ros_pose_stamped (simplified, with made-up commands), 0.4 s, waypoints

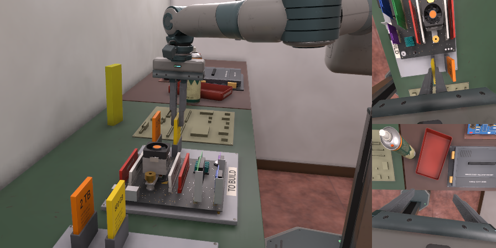R 474 -297 270, 0 0 -100, 0 -100 0, 128. L 526 472 104, 0 1 -100, 99 14 0, 8. Base. Camera 266 1342 411, 25 -91 -33, -96 -27 3
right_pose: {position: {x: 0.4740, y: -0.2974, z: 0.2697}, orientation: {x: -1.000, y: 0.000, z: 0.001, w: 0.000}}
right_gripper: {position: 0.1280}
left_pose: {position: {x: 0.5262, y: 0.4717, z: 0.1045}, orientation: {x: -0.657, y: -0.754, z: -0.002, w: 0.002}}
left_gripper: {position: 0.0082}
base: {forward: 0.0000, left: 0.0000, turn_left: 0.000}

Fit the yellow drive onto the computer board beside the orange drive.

right_pose: {position: {x: 0.4744, y: -0.2970, z: 0.2703}, orientation: {x: -1.000, y: 0.000, z: 0.002, w: 0.000}}
left_pose: {position: {x: 0.5255, y: 0.4716, z: 0.0879}, orientation: {x: -0.657, y: -0.754, z: -0.001, w: 0.002}}
left_gripper: {position: 0.0001}
